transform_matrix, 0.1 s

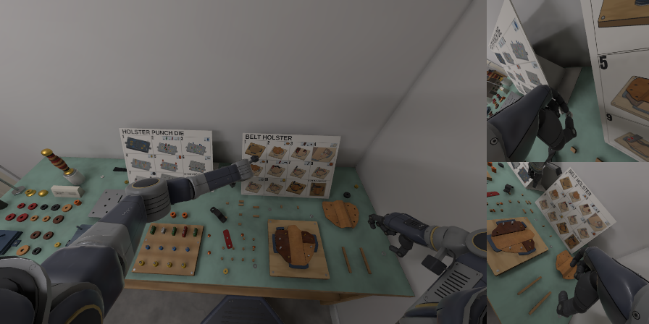R 334 -411 193, 0 0 -100, 91 42 0, 35, tips 15 13 111, 15 81 112, 6 43 74, -10 41 66, -21 39 60. L 599 103 68, 0 0 -100, -66 -75 0, 3, tips 18 -33 106, 18 -59 108, 6 -44 65, -10 -42 58, -22 -41 52. Base. Head 3 48. Camera 113 3 768, 67 4 -74, 5 -100 0
right matrix: -0.421 0.907 -0.002 0.334 0.907 0.421 0.004 -0.411 0.004 0.000 -1.000 0.193; gripper: 0.035; thumb: 0.015 0.013 0.111; index: 0.015 0.081 0.112; middle: 0.006 0.043 0.074; ring: -0.010 0.041 0.066; little: -0.021 0.039 0.060
left matrix: 0.755 -0.656 -0.002 0.599 -0.656 -0.755 -0.002 0.103 0.000 0.003 -1.000 0.068; gripper: 0.003; thumb: 0.018 -0.033 0.106; index: 0.018 -0.059 0.108; middle: 0.006 -0.044 0.065; ring: -0.010 -0.042 0.058; little: -0.022 -0.041 0.052
base: 0.000 0.000 0.000
head: 0.052 0.838

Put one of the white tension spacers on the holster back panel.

right matrix: -0.421 0.907 -0.001 0.333 0.907 0.421 0.004 -0.411 0.004 0.000 -1.000 0.193; thumb: 0.014 0.013 0.110; index: 0.015 0.081 0.111; little: -0.021 0.039 0.059
left matrix: 0.650 -0.760 -0.003 0.577 -0.760 -0.650 -0.001 0.076 -0.001 0.003 -1.000 0.068; gripper: 0.000; thumb: 0.018 -0.036 0.105; index: 0.019 -0.055 0.106; middle: 0.006 -0.044 0.064; ring: -0.010 -0.042 0.057; little: -0.021 -0.041 0.052
head: 0.054 0.838
